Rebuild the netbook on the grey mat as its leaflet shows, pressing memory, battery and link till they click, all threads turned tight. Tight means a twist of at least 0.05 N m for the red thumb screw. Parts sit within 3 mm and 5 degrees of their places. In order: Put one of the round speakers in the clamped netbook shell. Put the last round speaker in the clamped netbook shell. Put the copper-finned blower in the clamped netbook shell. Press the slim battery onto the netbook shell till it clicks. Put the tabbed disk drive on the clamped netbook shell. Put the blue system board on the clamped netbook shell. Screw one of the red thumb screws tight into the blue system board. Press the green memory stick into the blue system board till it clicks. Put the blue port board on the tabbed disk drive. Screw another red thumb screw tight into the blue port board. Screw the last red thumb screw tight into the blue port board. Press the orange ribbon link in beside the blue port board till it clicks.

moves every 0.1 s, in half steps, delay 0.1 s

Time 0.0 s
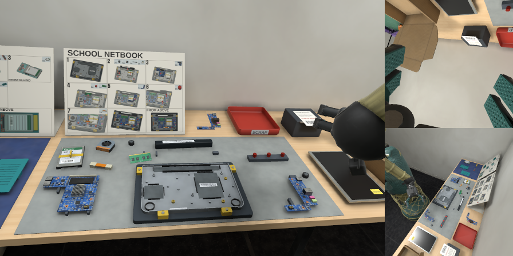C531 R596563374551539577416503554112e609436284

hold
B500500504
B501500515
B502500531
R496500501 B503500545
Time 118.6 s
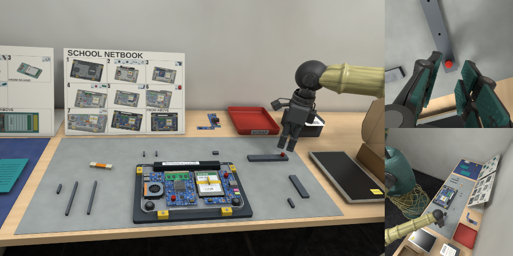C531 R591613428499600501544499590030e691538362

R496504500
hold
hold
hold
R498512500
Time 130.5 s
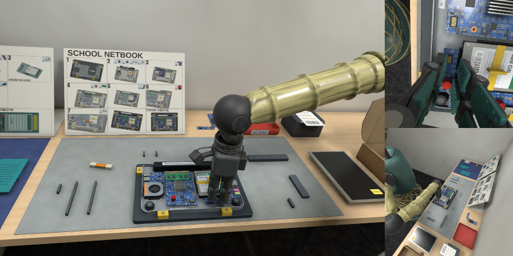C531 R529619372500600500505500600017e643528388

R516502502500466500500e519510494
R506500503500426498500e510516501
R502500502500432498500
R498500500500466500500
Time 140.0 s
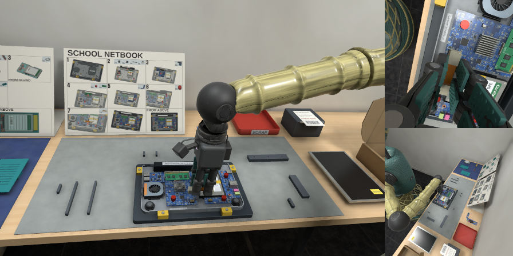C531 R517613371498600500487499599014e634530392

R502518500
R500508500
hold
hold
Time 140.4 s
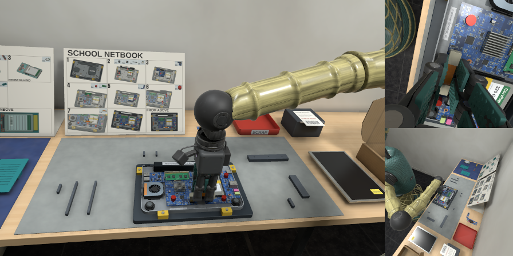C531 R518617371500600500487500599014e632531392

hold
R498504498500498498500
R498508498500498496500
R498510500
R500510500
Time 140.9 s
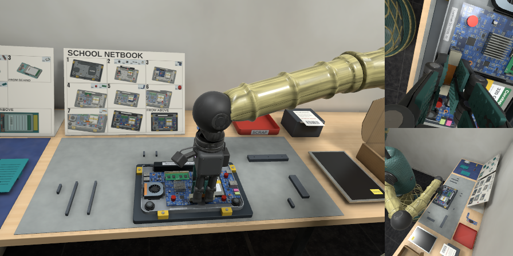C531 R518618370502600500486500599014e631531393

R500508500
R500506500
hold
hold
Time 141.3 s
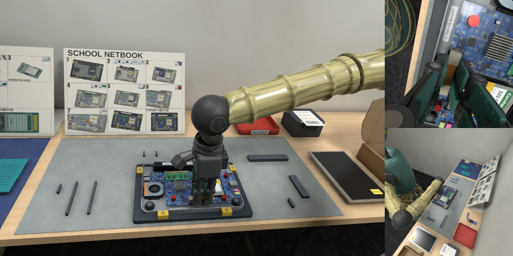C531 R518620371502600500486500599014e630531393

hold
R500506500e502512502
R500512500
R500518500
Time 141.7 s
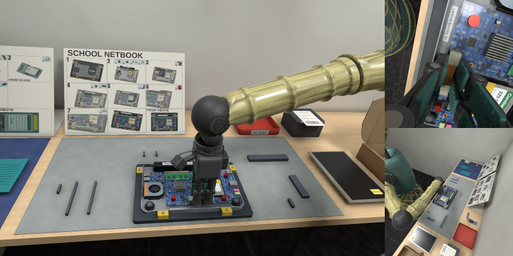C531 R518620371502600500486500599014e631532393

R500524500
hold
hold
R500512500
R500504500
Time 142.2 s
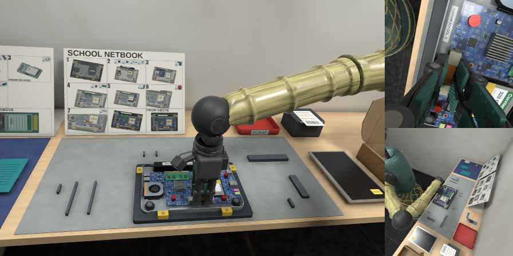C531 R518620371502600500486500599014e631532393

R500498500
R500496500
hold
hold
R500498500500500500510
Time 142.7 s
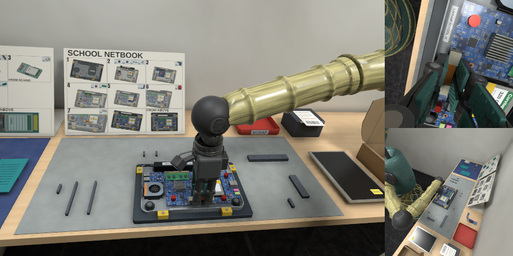C531 R518620371502600500486500599014e631532393

hold
hold
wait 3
R498496500
R498488500
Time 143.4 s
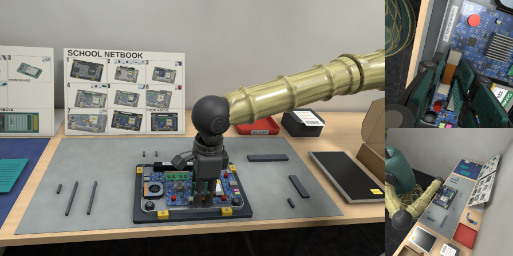C531 R518620371502600500486500599024e631532393

R500476500502500500500e506492497
R504466500e513490496
R511452505506500503500e526478489
R519440512509500507536e541468481
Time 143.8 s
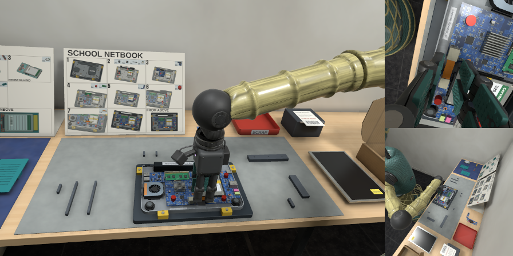C531 R518615371502600501486499599024e632530392

R528428518515500510500e558466475
R536422523519498512540e570466468
R541426527520498515540e579474463
R543434527520500515540e579488463
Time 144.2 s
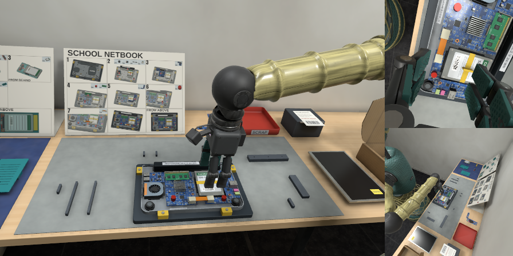C531 R524600375494599511486488598067e644523387

R537446525519500512533
R530460520515500510500
R519472512509500505500
R511484507506500503500
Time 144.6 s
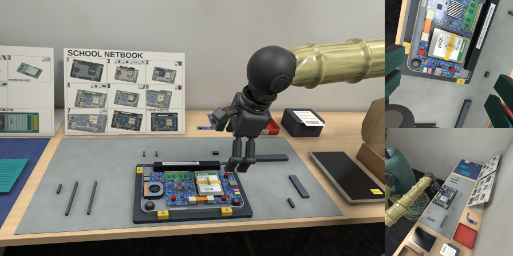C531 R532588380485596525488473596112e659521379

R505492505
hold
hold
R496500500
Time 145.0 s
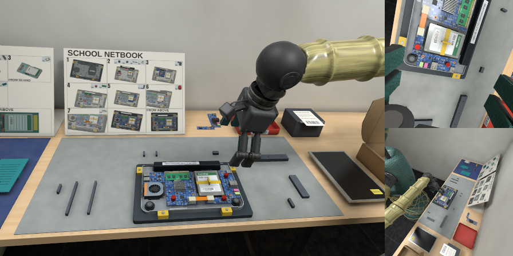C531 R534585381484595527488471595112e662520377

hold
hold
R500500498
hold
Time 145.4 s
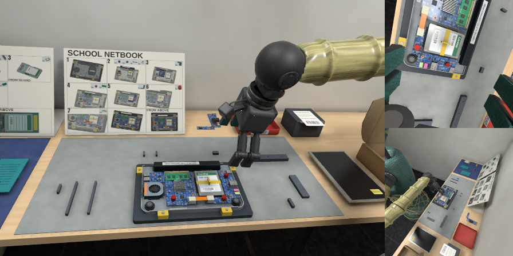C531 R534586381484595527488471595112e662520378

hold
hold
hold
hold
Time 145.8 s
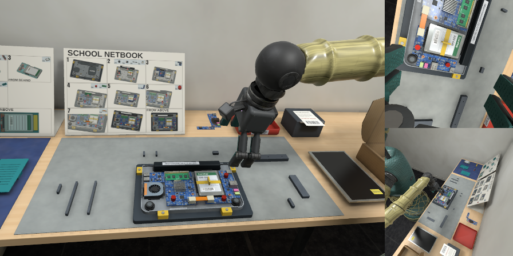C531 R534586381484595527488471595112e662520378

hold
hold
hold
hold
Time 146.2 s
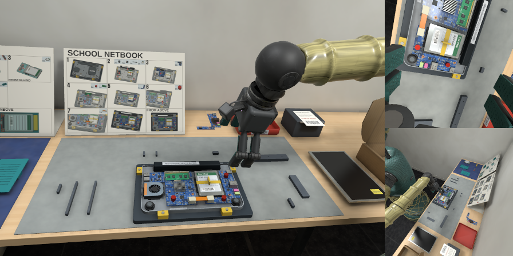C531 R534586381484595527488471595112e662520378

done
